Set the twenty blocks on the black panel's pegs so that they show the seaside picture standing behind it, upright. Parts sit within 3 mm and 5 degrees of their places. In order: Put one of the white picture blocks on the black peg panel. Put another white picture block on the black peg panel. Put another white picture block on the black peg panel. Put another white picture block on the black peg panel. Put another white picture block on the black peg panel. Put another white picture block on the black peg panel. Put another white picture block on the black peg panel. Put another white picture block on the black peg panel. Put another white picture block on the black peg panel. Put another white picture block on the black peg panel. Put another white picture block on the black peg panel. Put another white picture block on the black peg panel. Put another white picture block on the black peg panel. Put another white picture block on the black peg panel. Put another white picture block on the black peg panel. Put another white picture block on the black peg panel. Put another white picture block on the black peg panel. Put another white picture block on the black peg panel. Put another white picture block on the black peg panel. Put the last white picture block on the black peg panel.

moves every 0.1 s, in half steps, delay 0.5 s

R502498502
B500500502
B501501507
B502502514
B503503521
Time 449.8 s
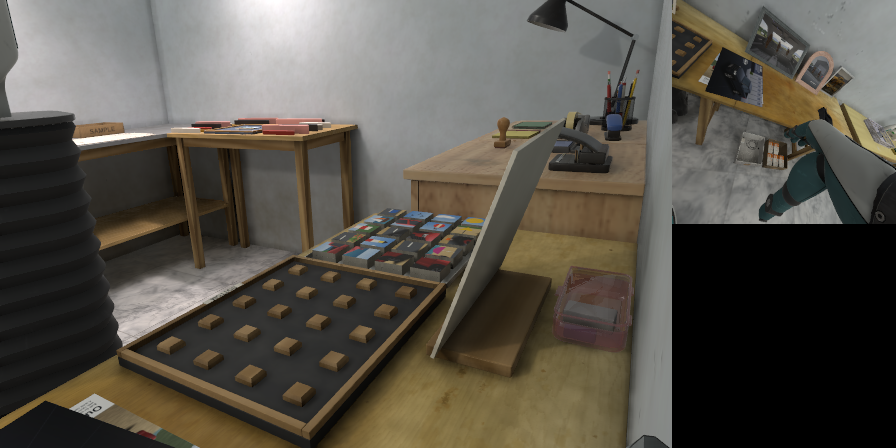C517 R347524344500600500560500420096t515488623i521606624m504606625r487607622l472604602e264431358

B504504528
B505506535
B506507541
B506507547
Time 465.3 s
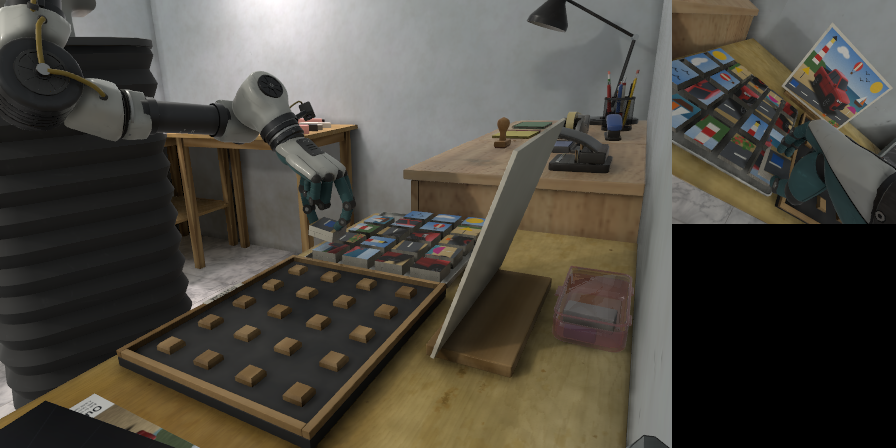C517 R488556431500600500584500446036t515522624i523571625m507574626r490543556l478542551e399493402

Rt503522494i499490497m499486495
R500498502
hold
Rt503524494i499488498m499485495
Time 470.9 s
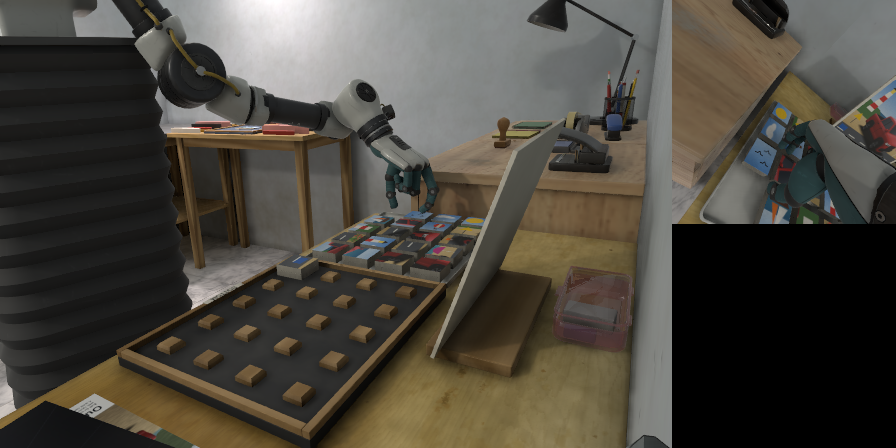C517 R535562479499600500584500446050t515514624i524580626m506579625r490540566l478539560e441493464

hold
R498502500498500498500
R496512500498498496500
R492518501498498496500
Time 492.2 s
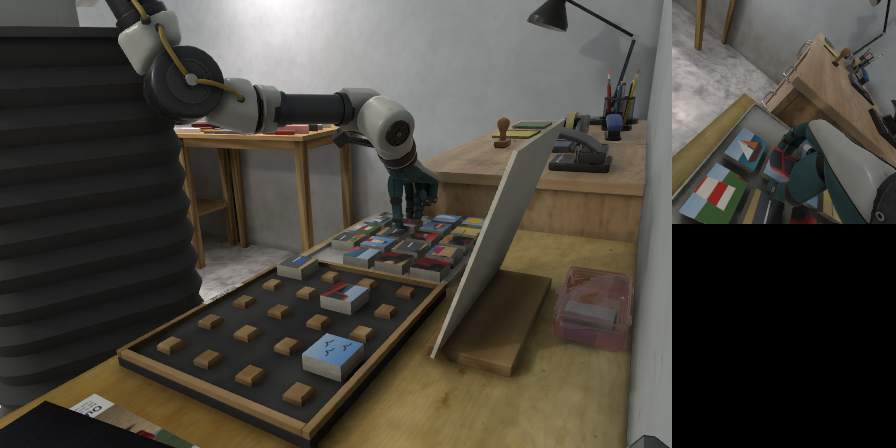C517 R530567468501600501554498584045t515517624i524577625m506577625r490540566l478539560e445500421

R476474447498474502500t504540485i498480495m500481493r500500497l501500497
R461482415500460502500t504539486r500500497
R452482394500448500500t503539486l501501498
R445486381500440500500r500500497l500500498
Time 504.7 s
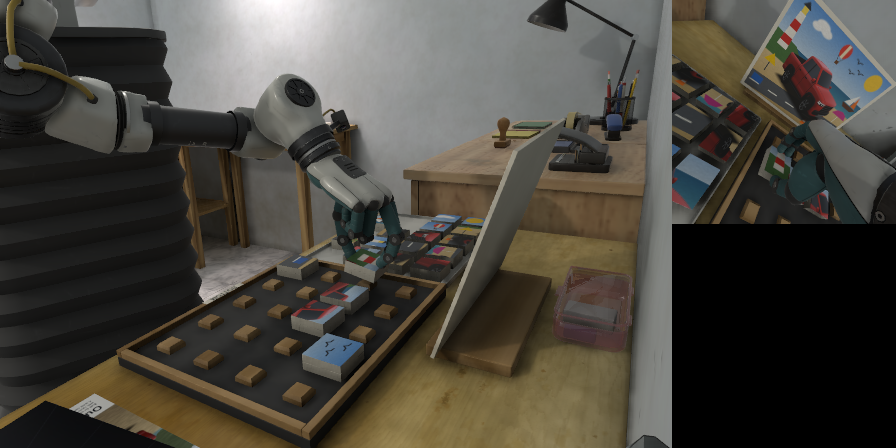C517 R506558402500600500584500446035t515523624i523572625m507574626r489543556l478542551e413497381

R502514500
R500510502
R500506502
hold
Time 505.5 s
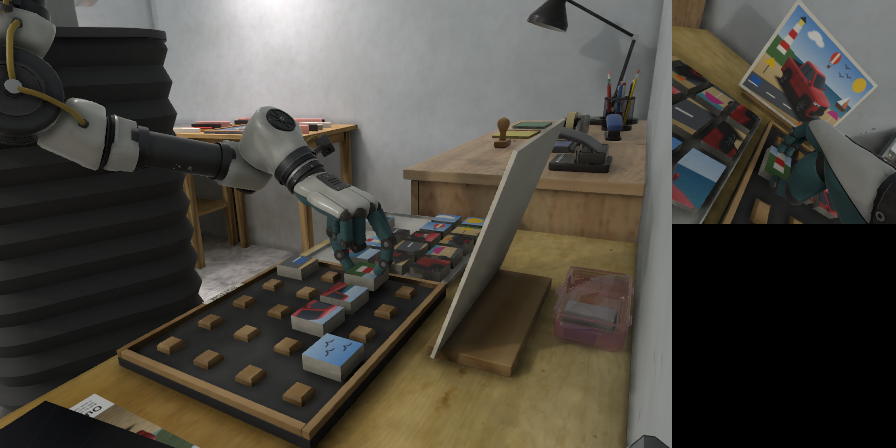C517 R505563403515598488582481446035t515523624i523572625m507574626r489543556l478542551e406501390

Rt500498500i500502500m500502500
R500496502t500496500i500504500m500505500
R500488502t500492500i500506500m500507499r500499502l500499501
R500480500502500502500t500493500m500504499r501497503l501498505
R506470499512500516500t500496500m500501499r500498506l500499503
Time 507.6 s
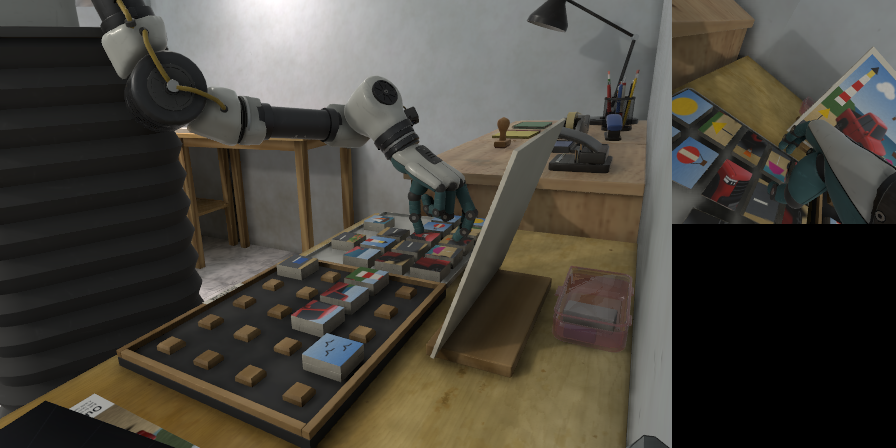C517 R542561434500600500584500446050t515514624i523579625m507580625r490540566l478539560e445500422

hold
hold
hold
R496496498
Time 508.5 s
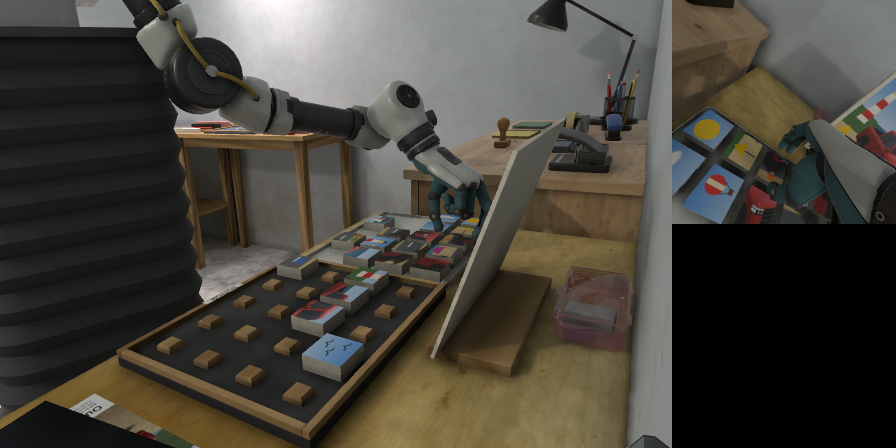C517 R547562439500600500585500447050t515514624i523579625m507580625r490540566l478539560e450497427

R500518500498500496500
R500514500
R500508498
R500506500
R500502500
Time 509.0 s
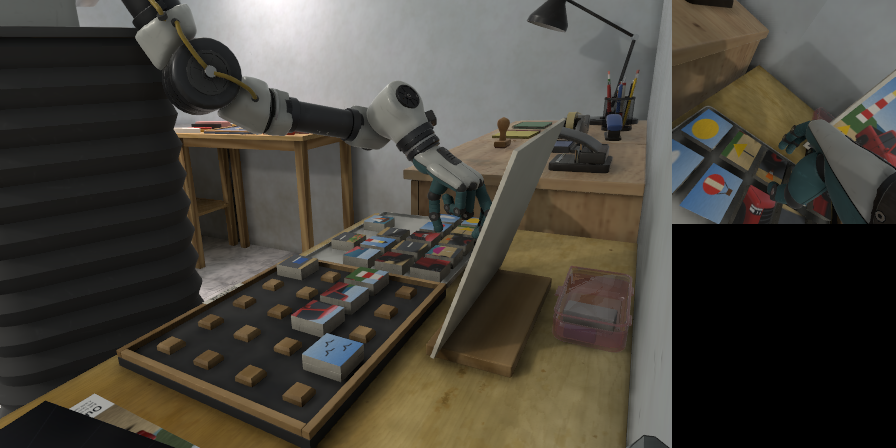C517 R547563438500600499585499447050t515514624i523579625m507580625r490540566l478539560e450498427

Rt500506500i501495500m500494500
R500496502t500510500m500489500
Rt500505500m500495500
R500486502t501505499
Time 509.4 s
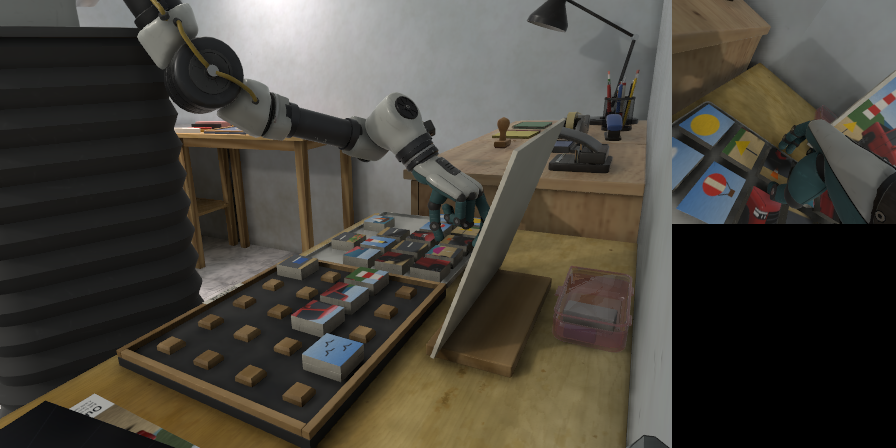C517 R547567438502600499585498447050t515514624i523579625m507580625r490540566l478539560e451497428

R498474502t502521496i499490499m499492497r500501498l501500498
R498460502500500502500t503535489i498483496m499484494r500500497
R498452500502500502500t504538487i497480495m499481493l501500497
R498448500502500502500t504539486i497479494m499480493r500500497
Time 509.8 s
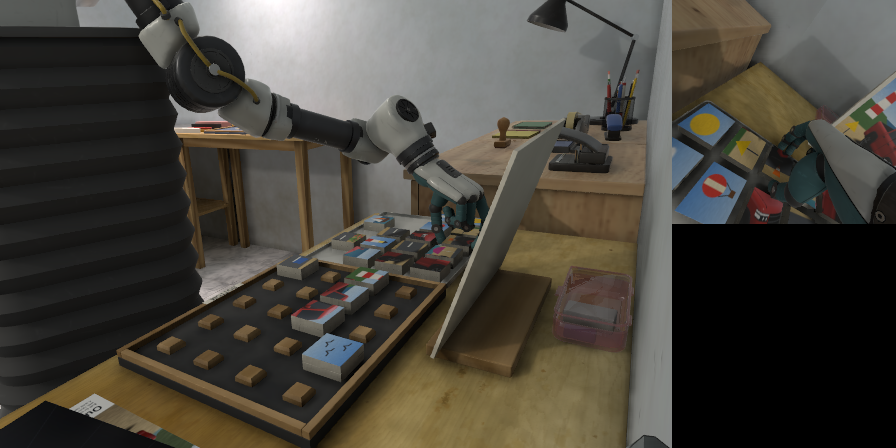C517 R547567438502600499585498447043t515517624i524575625m507575626r490540566l478539560e451497428

R496452500r500500497l501500497
R498466502r500500497
Rr500500497l500500498
Rt503537487i499480495m500481494r500501497l500500498
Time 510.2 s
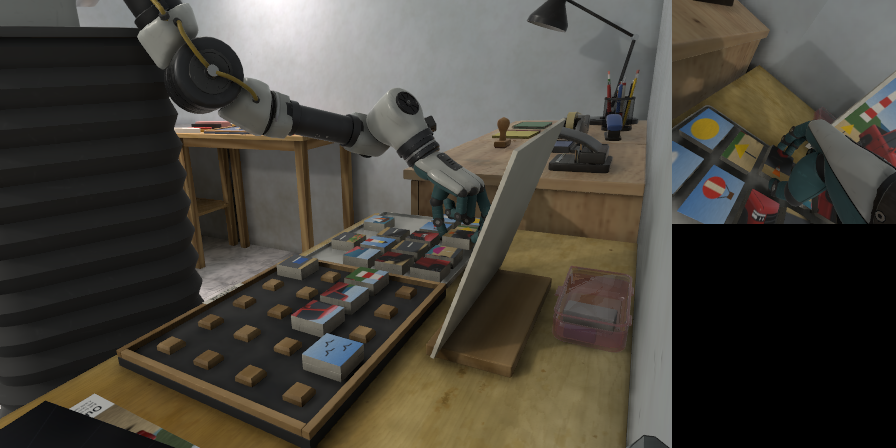C517 R548562438501600499585499447040t515520624i524574625m506575625r490540564l479539558e450497427

Rt503535488i499481495m500482494l500500498
Rt503534489r500501498l500501498
Rt502532490i498483496m500483495r500501498 B500503495
Rm500484495l500501499 B498510482
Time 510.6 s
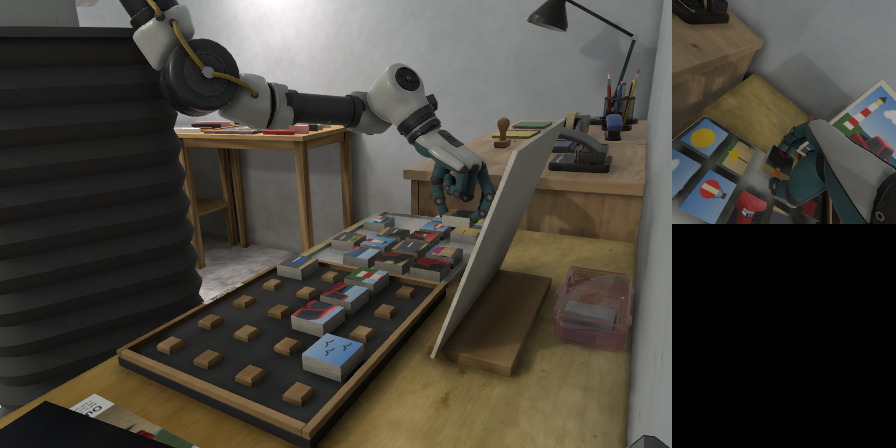C517 R547555438500600500585500447040t515520624i523574625m505574625r490540560l479539555e450498426

Rt502531490r500501499l500501499 B497521465
Rt502531491r499501499 B496530449
Ri499484496l500501499 B495536440
B495537437
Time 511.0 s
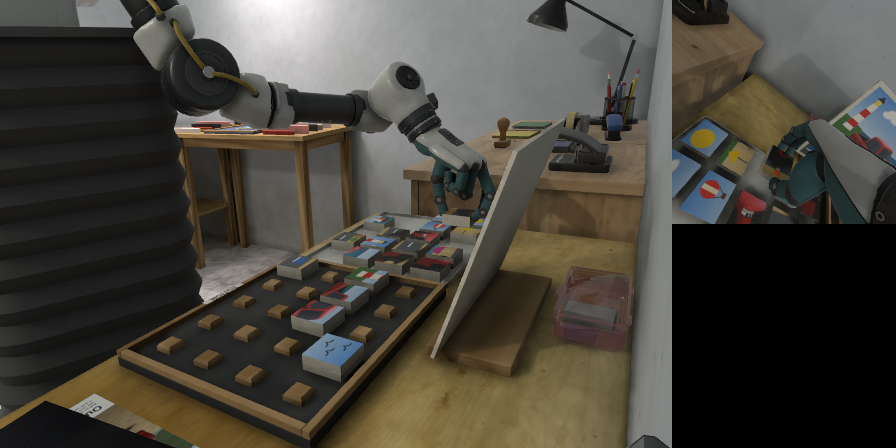C517 R547555438500600500584500446040t515519624i524574625m506574625r490541557l479540552e450498426

B496533445
B497526456
B498514475
hold
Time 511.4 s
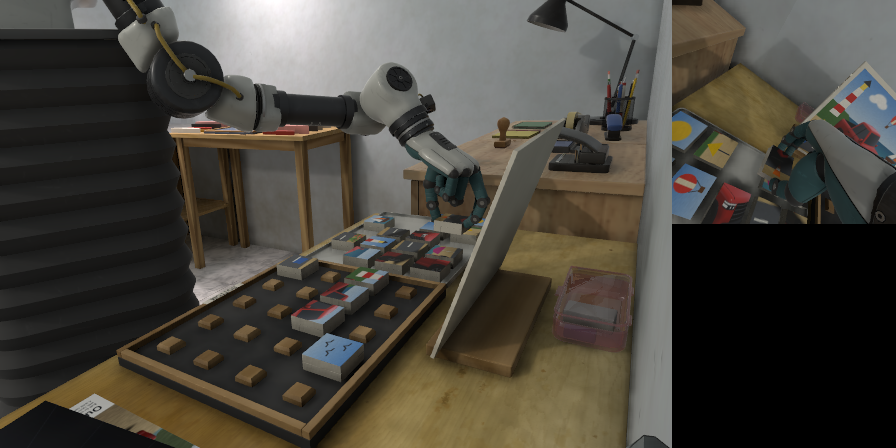C517 R539555427500600500578500437040t514519624i523574625m506574625r490542556l478541551e437498427

hold
hold
Rt504531491r500501500
hold
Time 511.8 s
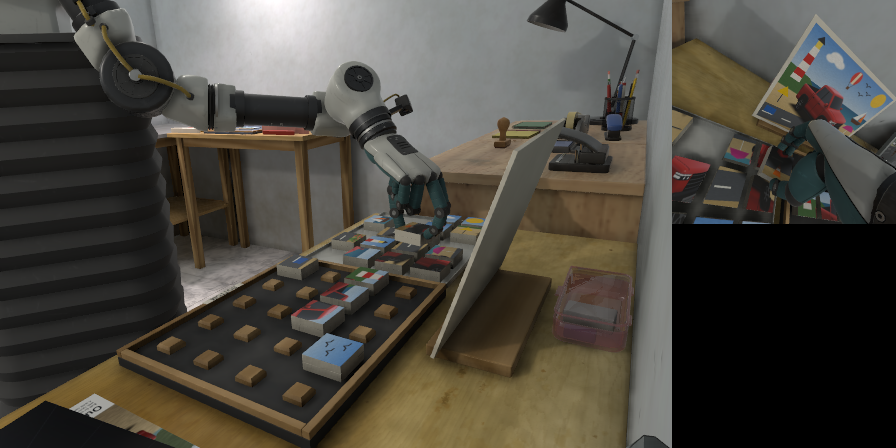C517 R523554416501600499567499426040t514519624i524574625m507574625r490542556l478542551e427498429

hold
Rt504532491
hold
hold
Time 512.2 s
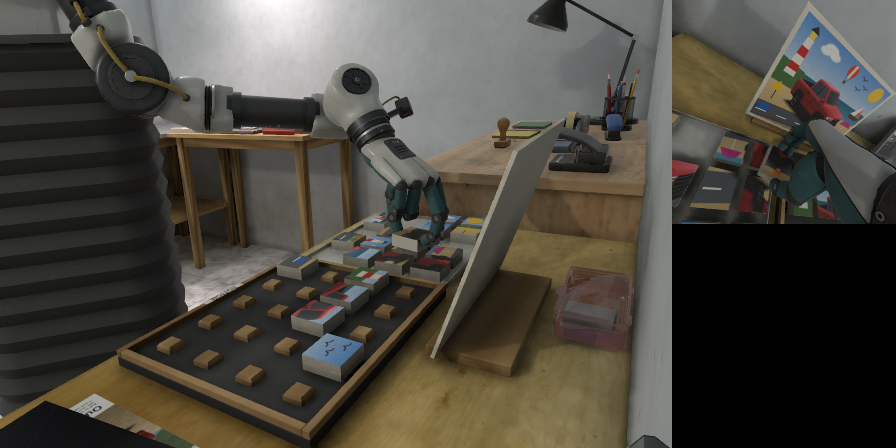C517 R525555414500600500567500426040t514519624i524574625m507574625r490542556l478542551e427498429

hold
hold
R474496497500498500500
R447498490500494500500
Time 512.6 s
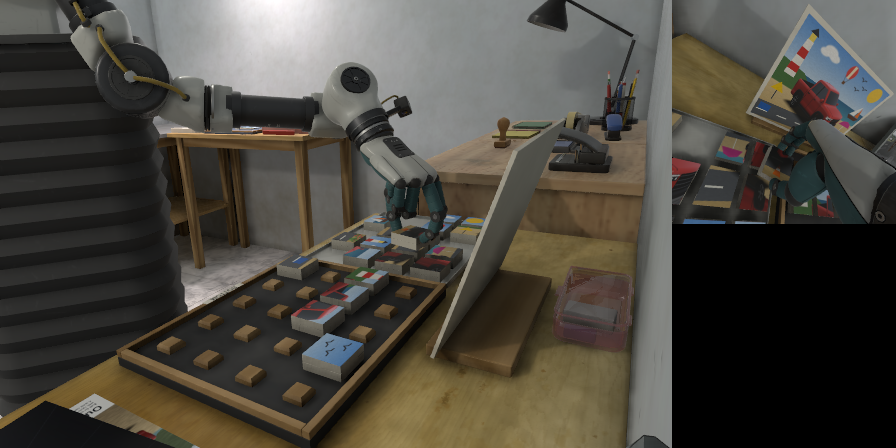C517 R524555415500600500567499426040t514519624i524574625m507574625r490543556l478542551e427498429

R419502471500490500500
R405500455500490500500
R398502446500490500500
R397502448500488500500
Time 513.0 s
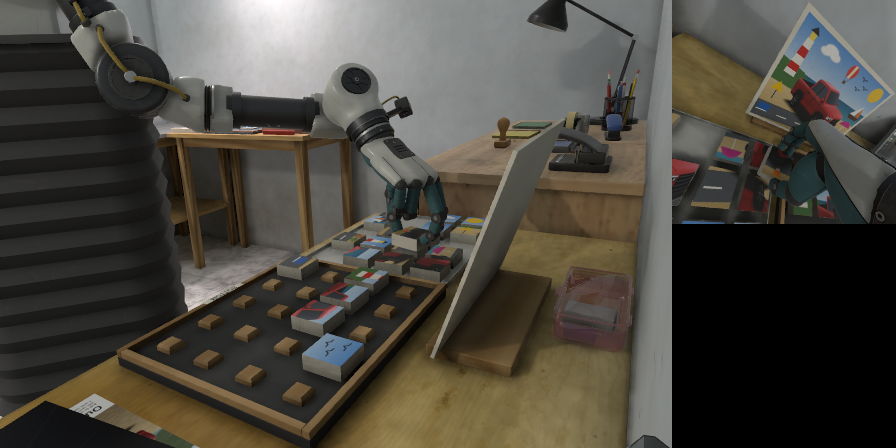C517 R524555415500600500567500426040t514519624i524574625m507574625r490543556l478542551e425498428

R397502448500488500500
R399502448500488500500
R399502448500488502500
R399502448500488502500
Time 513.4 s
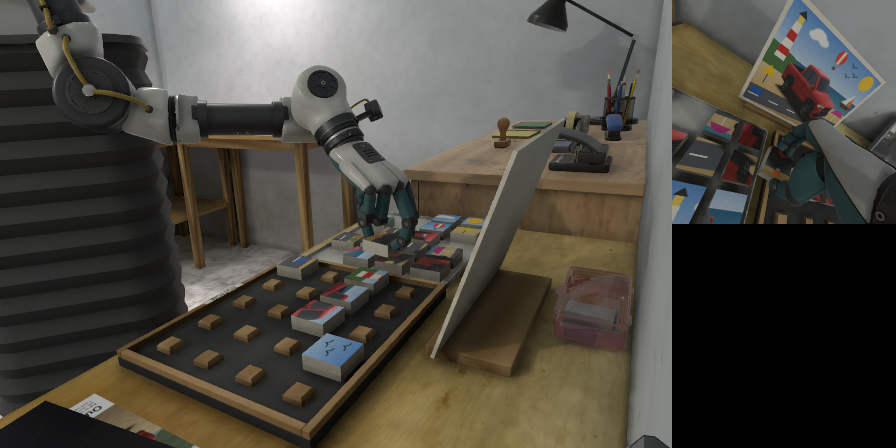C517 R508555408500600500572500430040t514519624i524574625m507574625r490543556l478542551e407503417

R399502448500490500500
R399504448500490500500
R411502453502490500500
R422502459500490502500
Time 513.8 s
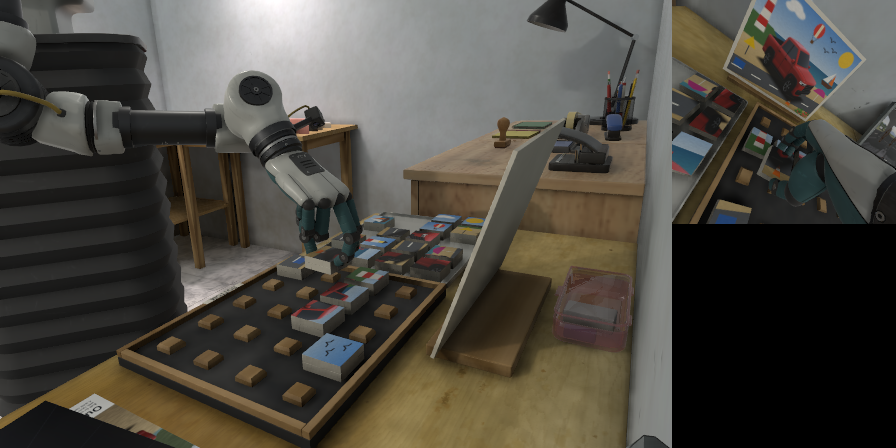C517 R485557396501600500578499437040t514519624i524574625m507574625r490543556l478542551e386500399

R443500471500494502500
R462500482500496500500
R483498492500498500500
hold
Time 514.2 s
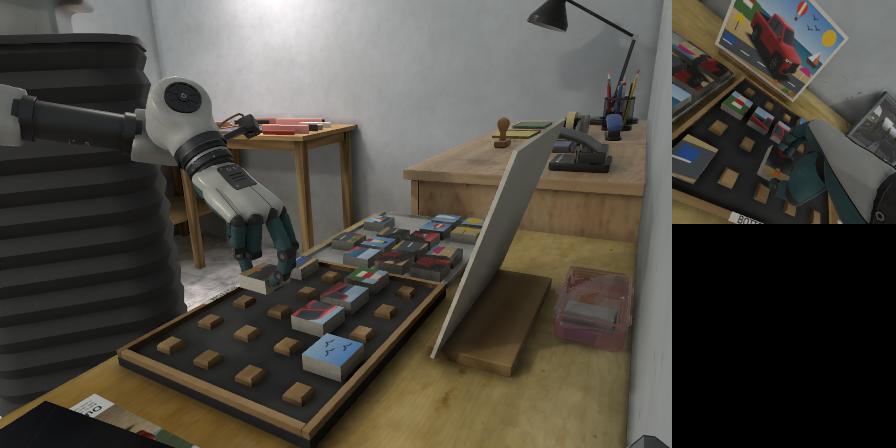C517 R468557387501600500582499443040t514519624i524574625m507574625r490543556l478542551e370485380

hold
Rt505532490
hold
hold
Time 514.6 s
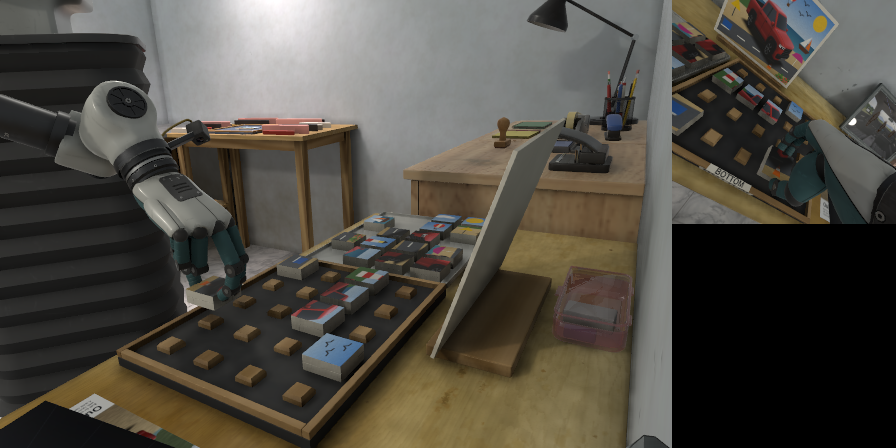C517 R457558381501600500584500446040t514519624i524574625m507574625r490543556l478542551e366476372

Rt503534489i498483496
R504498504
hold
hold
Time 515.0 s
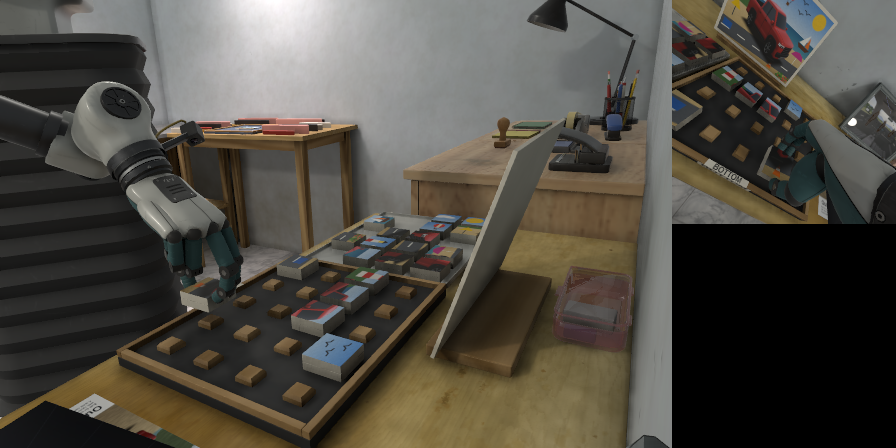C517 R457558381500600500584500446040t515519624i524574625m507574625r490543556l478542551e366476372

hold
R498506498500502500500
R497514494
R499520494500502500500
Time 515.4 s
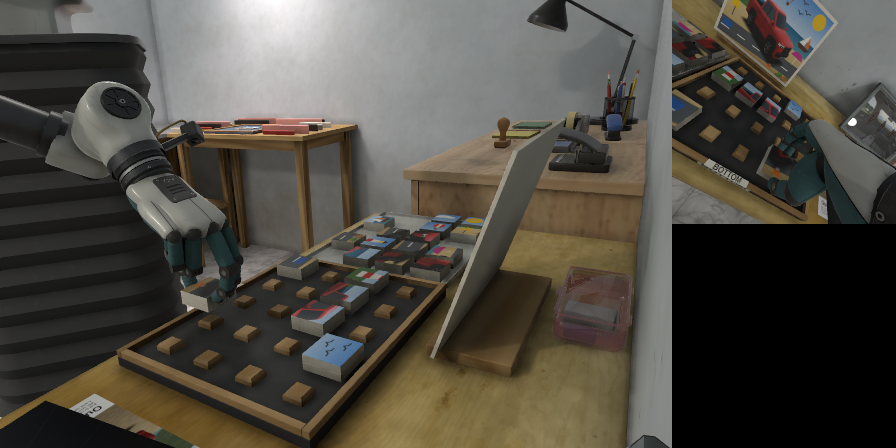C517 R457558381500600500584500446040t516519624i524574625m507574625r490543556l478542551e366476372

R500522498
R502520502
R502518504t501526493i499487497m499488496
R502512504t500509498i500496499m500496499
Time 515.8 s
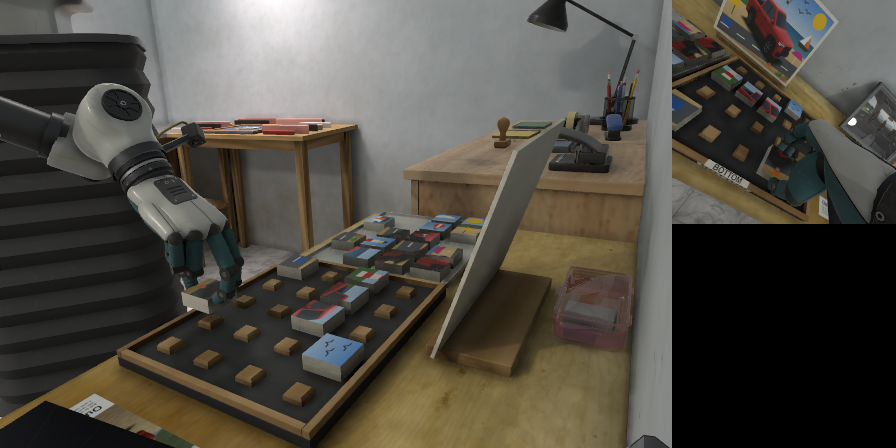C517 R456560380500600500584500445040t516519624i524574625m507574625r490543556l478542551e365477373

R500508502t500499500i500501500m500501500
Rt501497500i500503500m500503500
R502498502t501495500i500505500m500505500
R502488502t500495500i500506500m500505500r500498503l501498504
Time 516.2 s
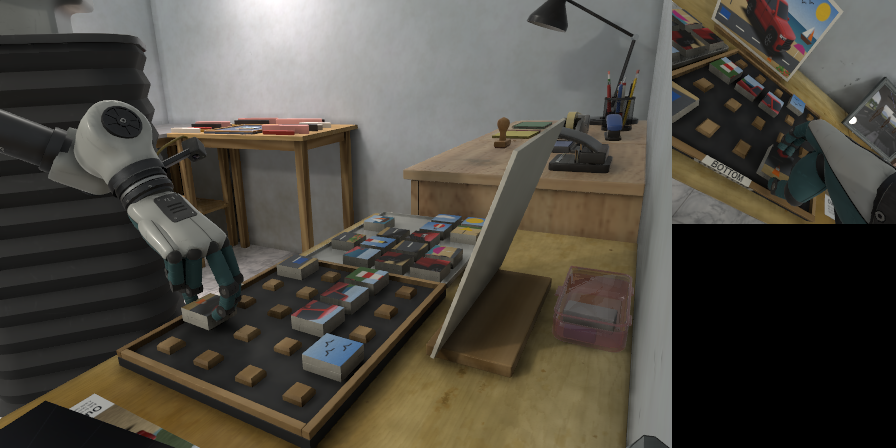C517 R456564380500600500584500445040t515519624i524574625m506574625r490543556l478542551e365480377

R502480502t500497500i500502500m500502500r500498506l500499503
R504470504t499500500r500499504l501498506
R509466507r500500502l500500503
R526472515r500500502l500500503
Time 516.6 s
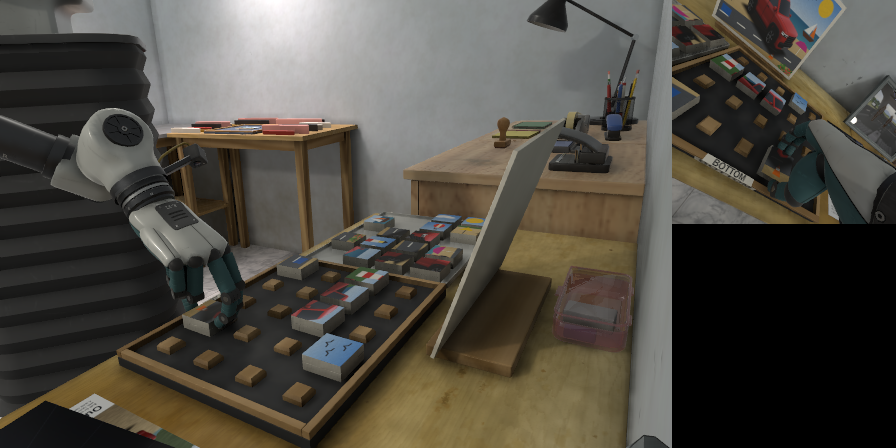C517 R456565380500600500584500445047t516516624i524577625m506578625r490543556l478542551e365481378

R545486527t500501500l500500502
R572494542r500500502
R589496552r500500502
R598496558r500500502l501500501
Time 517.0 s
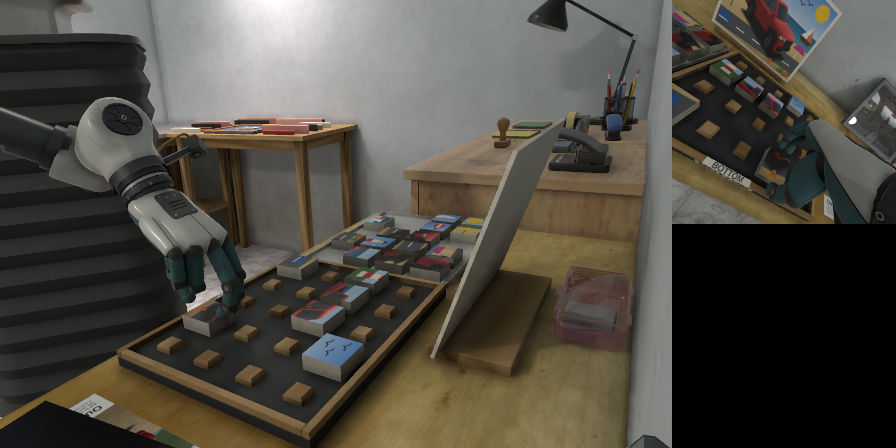C517 R457560381500600500584500445051t515513624i524580625m507580625r490541561l478540556e366478374

R598498558r500500502
R596500555
R598500556500498500500r500499501
R598500558r500499501l500499501
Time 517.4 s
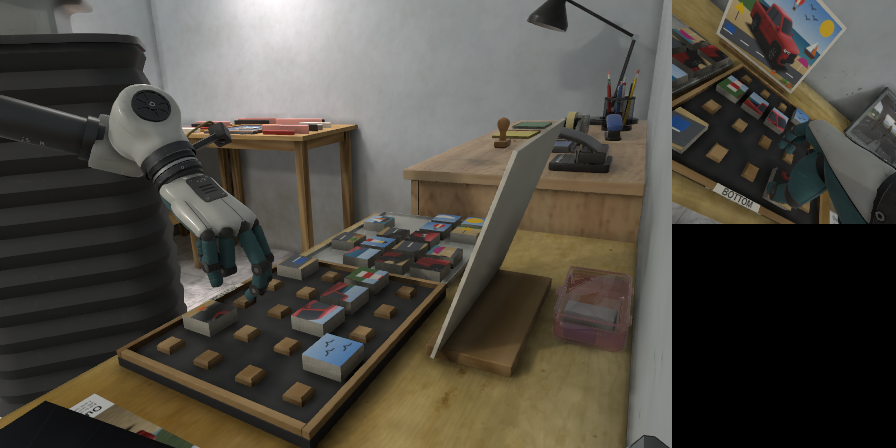C517 R469559387500600500584500445051t515514624i524580625m507580625r490541563l478540558e373488383

R596500557
R598500558
R596500555
R596500555
